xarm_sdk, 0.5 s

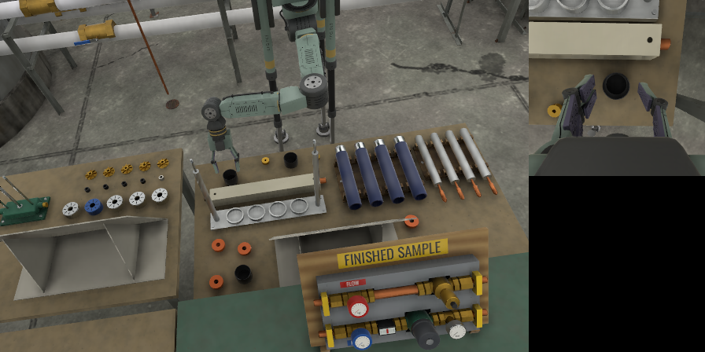R 649 -370 764, 34 0 -94, 0 -100 0, 70. Base. Camera 1672 -157 2007, -61 -5 -79, 10 99 -13
arm.set_servo_cartesian([649.2, -370.5, 763.8, -180.0, -20.1, 0.2])
arm.set_gripper_position(493)
base.move(0.0, 0.0, 0.0)

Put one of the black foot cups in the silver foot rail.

arm.set_servo_cartesian([645.2, -370.6, 724.8, -180.0, -20.1, -0.3])
